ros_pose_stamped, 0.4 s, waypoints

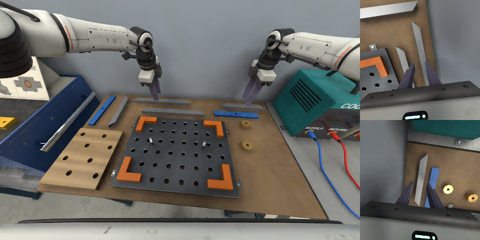R 620 -338 921, 1 -1 -100, -100 9 -1, 45. L 638 117 933, 19 -3 -98, 97 -14 20, 36. Base. Head 0 50. Camera 147 0 1316, 64 0 -77, 0 -100 0
right_pose: {position: {x: 0.6199, y: -0.3383, z: 0.9209}, orientation: {x: -0.674, y: 0.739, z: -0.005, w: 0.001}}
right_gripper: {position: 0.0446}
left_pose: {position: {x: 0.6384, y: 0.1173, z: 0.9334}, orientation: {x: 0.753, y: 0.650, z: 0.063, w: 0.076}}
left_gripper: {position: 0.0356}
base: {forward: 0.0000, left: 0.0000, turn_left: 0.000}
head: {pan: 0.001, tilt: 0.872}

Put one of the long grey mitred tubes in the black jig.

right_pose: {position: {x: 0.6199, y: -0.3382, z: 0.9213}, orientation: {x: -0.671, y: 0.741, z: -0.002, w: 0.002}}
left_pose: {position: {x: 0.6526, y: 0.1237, z: 0.9184}, orientation: {x: 0.729, y: 0.677, z: 0.072, w: 0.075}}
